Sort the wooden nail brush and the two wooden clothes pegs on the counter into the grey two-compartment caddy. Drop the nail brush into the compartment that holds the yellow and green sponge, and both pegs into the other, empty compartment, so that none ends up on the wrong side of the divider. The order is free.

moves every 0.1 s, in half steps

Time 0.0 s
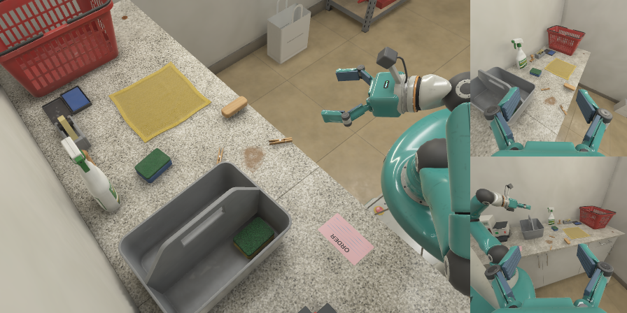C556 R635633464407512466465495593096e719623419 L534643384415535538539493592096e584662302

R500498500 L500498500
L502506513498496498500
L506518532495490495500
L510530553493484494500
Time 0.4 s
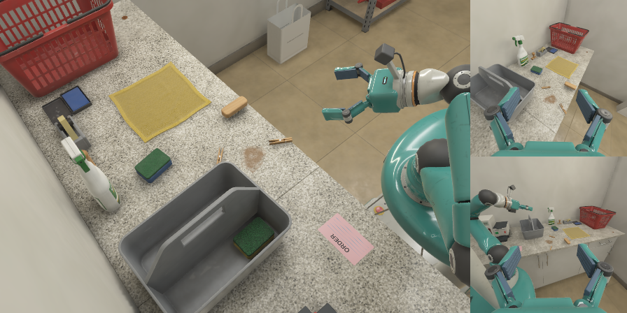C556 R635633464407512466465495593096e719623419 L535646388414538533534494594096e585658304

L509542567491478492500
L501554574490474490500
L493564576492474488460
L483572572494474489460
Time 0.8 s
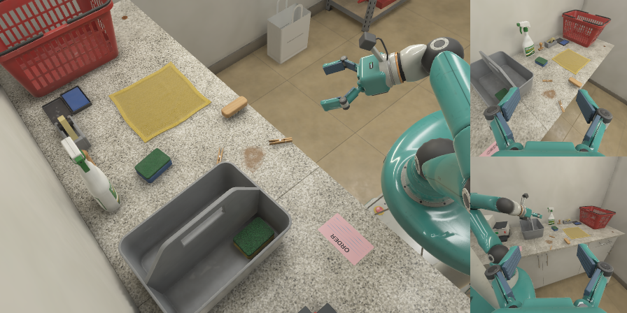C556 R635633464407512466465495594096e719623419 L535659404412546514515499599096e587635321

L474578568494476489460
L471584561496480489500
L472588556498482489460
L474590548498484491462
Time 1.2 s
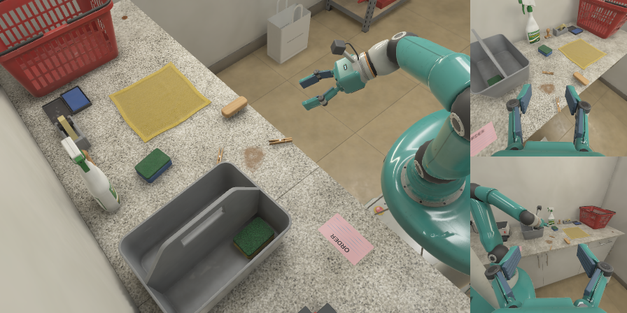C556 R635633464407512466465495594096e719623419 L529675415415552500501501600061e585619348

L475594544500486492500
L476596540501488494500
L479598534501492494500
L482600529501494494500
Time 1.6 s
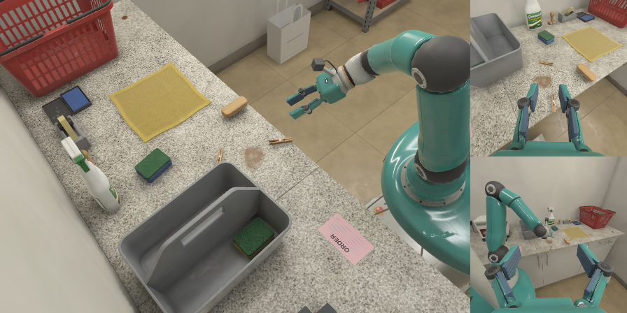C556 R635633464407512466465495594096e719623419 L524699425418557491491502600038e576617374

L485600523503494495500
L488598518503496495500
L493590513503498496500
L499578506
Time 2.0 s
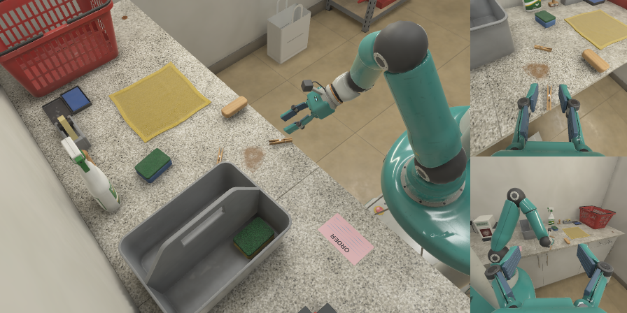C556 R635633464407512466465495594096e719623419 L521721428420559489488501599038e566624393

L502564502502500498500
L502540500
L502514498
hold
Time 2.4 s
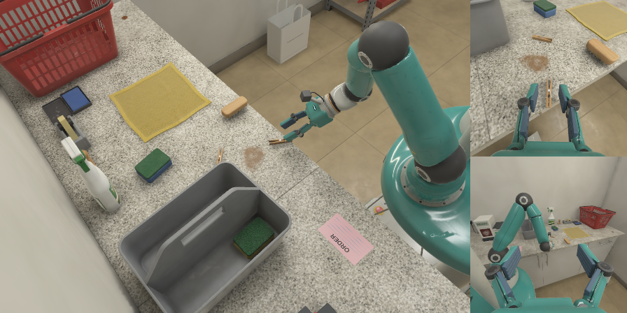C556 R634633464407512466465495593096e719623419 L522728428421560490488500599038e561629401

hold
hold
hold
hold
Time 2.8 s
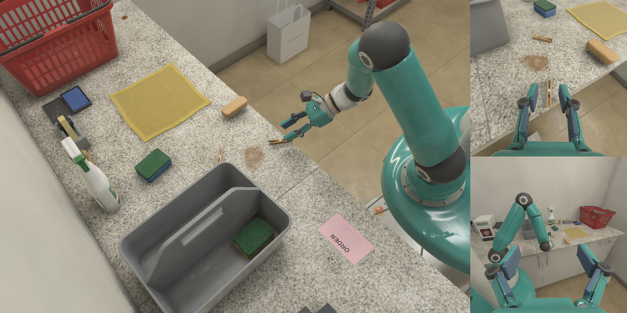C556 R635633464407512466465495593096e719623419 L522728428421560490488500599038e561629401

L500496500
hold
L500496500
hold
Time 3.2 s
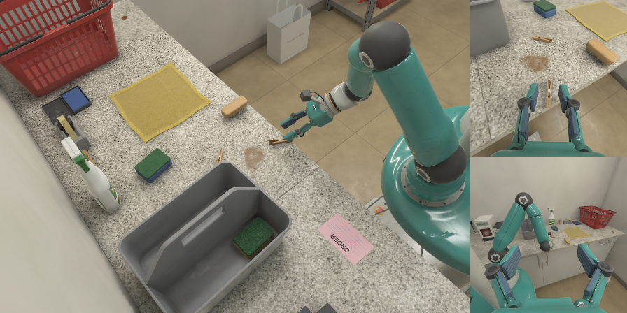C556 R635633464407512466465495593096e719623419 L522728428421560490488500599038e561629401

hold
L488512500
L480526500
L482534500
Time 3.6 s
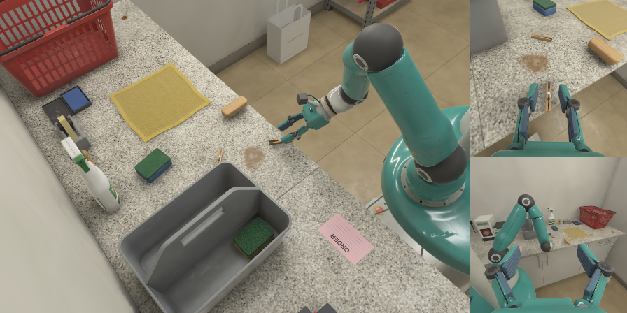C556 R635633464407512466465495593096e719623419 L519732428421560490488500599038e559631402

L490532500
L496524499
L500516500
L500508500
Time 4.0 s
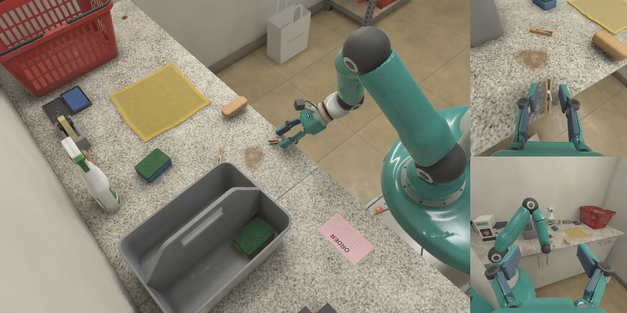C556 R635633464407512466465495593096e719623419 L518737428421560490488500599038e555636406

hold
hold
L502498500500500500462
hold
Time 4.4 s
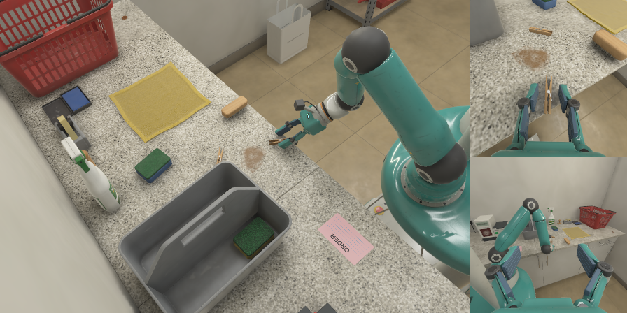C556 R635633464407512466465495593096e719623419 L518737428421560490488500599035e555636406

hold
hold
hold
hold
